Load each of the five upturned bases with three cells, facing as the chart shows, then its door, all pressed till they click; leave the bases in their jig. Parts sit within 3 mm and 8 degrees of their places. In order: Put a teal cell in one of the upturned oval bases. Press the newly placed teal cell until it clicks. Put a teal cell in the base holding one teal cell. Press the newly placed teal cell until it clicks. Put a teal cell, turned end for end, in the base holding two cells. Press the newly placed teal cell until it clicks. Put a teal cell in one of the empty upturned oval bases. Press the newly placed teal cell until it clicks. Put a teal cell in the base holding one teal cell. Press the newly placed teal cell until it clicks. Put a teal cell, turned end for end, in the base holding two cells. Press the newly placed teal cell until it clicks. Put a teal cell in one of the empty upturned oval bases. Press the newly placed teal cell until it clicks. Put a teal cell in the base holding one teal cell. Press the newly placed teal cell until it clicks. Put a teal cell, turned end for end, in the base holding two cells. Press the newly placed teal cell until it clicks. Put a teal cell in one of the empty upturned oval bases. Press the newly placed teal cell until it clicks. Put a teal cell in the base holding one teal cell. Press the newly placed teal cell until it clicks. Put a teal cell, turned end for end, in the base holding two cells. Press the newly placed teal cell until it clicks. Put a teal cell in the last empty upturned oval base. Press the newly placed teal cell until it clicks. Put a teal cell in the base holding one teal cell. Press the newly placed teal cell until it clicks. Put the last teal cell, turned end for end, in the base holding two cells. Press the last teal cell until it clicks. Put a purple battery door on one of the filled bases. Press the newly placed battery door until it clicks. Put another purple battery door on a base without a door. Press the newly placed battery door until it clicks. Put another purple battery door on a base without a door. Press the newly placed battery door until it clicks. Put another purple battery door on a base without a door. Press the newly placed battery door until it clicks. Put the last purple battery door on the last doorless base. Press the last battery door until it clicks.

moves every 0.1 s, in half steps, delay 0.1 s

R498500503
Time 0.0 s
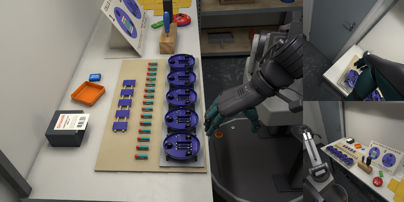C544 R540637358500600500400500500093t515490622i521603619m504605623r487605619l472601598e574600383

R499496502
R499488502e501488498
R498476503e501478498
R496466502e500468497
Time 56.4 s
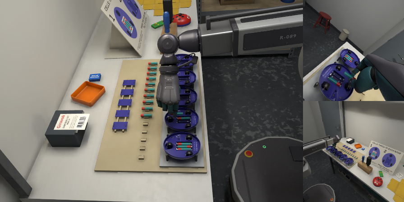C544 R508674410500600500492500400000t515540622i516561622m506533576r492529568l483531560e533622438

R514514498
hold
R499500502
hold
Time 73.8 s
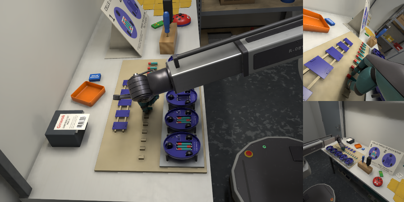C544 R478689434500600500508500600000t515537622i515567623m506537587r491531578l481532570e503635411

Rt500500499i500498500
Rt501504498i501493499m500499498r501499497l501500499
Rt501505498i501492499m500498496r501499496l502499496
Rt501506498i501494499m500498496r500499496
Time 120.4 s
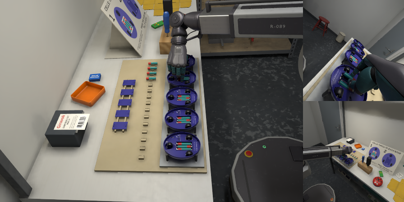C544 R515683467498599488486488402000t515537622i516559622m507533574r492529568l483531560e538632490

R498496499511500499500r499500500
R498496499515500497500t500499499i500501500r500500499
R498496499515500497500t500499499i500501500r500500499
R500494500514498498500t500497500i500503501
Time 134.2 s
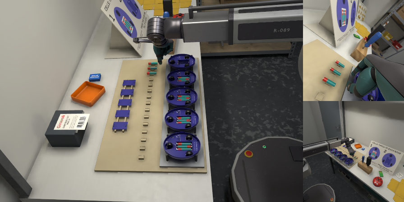C544 R491678498500600497514503599006t515530622i515566623m506536586r491531578l482532570e514625468

R470530538506490502500
R484522520503494502500
hold
R499504502
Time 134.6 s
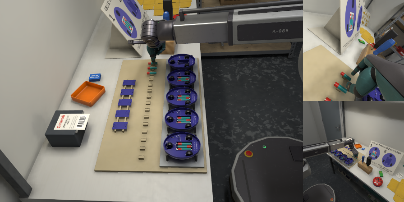C544 R486683506500600499508501600008t515528622i515566623m506536586r491531578l482533570e512629472

hold
hold
hold
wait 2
R489506507t500502500i500499500
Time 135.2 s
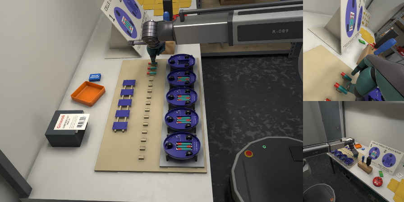C544 R486683506500600500508500600008t515528622i515566623m506536586r491531578l482533570e512629472

R482512514501500498500
R483520512
R489524507t499502500i500498500
R496522505t499502499i500497499
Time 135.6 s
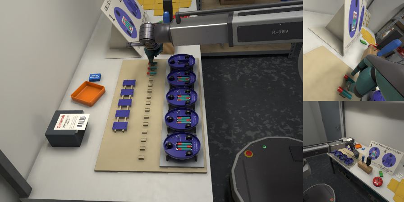C544 R483687508500600500508500600005t515531622i515565623m506536586r491531578l482533570e508633474

R499518502t500507498i501493499m500499497r500499497l501499498
Rt500499500i500501500m500500501r500501500l501500501
Rt501503499i500500501m500500499r500500499l501500500
Rt500505499i500497499m500499496r500499496l501500497
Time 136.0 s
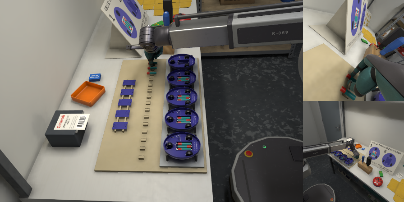C544 R483689508500600500508500600000t515534621i516562622m506536586r492531577l482532570e508635474

Rt501507499i501495499m500498496l501499496
Rt500497501i500501500m500500502r500500501l500500502
Rt500498501i499505501
Rt500503499i499500500m500501500r500500499l500500501
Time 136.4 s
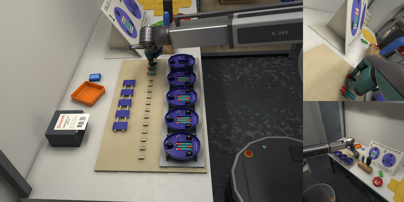C544 R483689508500600500508500600000t515535621i516563622m506536586r492531577l482532570e508635474

Ri500498500m500498496r500499496l501500497
Rt500506498i500495499l502499496
Rt500506499i500496499m500498496r500499496l502500496
Ri500496499m500499496r500499496l501500496
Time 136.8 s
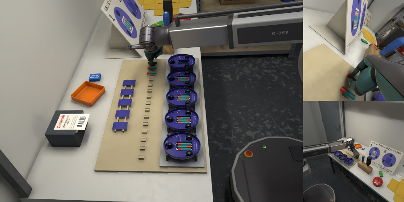C544 R483689508500600500508500600000t515538621i516561622m506534581r492530573l483531565e508635474

Rm500499496r500499496l501500497
Rm500499496r500499496l501500497
Rm500499496r500500496
hold
Rm500500498
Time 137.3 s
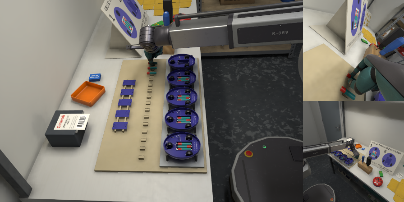C544 R483689508500600500508500600000t515539621i516560622m506532576r492529568l483531560e508635474

R499494502r500500497
R502482501
R511464499m500500499
R526450495
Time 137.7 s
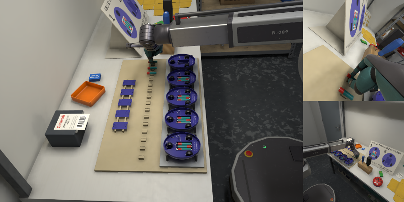C544 R484685508500600500508500600000t515539621i516561622m506533575r492529567l483531560e509631474

R556446490
R579452486500498500500
R595464483
R600476482
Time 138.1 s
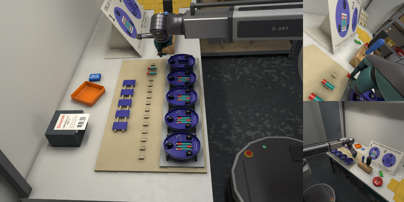C544 R503674504499600500507500600000t515539621i516561622m506533574r492529567l483531560e526622470

R594490484
R584502487
R560514491
R536520493
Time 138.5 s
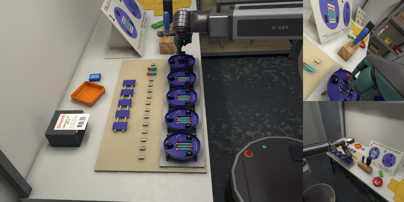C544 R518674501499600500507500600000t515539621i516561622m506533574r492529567l483531560e544622466

R515514497
hold
hold
hold
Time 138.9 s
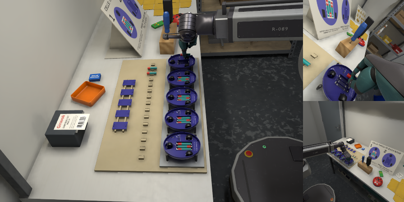C544 R520676501500600500507500600000t515539621i516561622m506533574r492529567l483531560e546623466

hold
hold
Rt501505498
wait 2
R493510499508502499500
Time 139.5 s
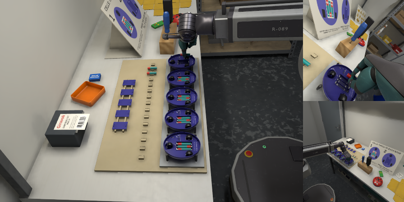C544 R520676501500600500507500600000t515539621i516561622m506533574r492529567l483531560e546623466

R486518499517504498500
R487524497518504499500
R493526499516504500500
R496522499508502499500
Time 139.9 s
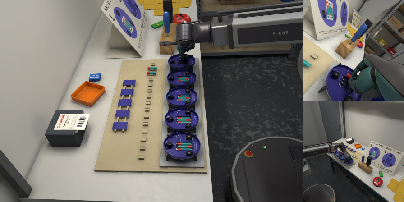C544 R518681501501599513510487599000t515539621i516561622m506533574r492529567l483531560e543630461

R497514500
R499508502
Rt501503499i500497500
R499500502497500500500t500501500i500499500r500500499
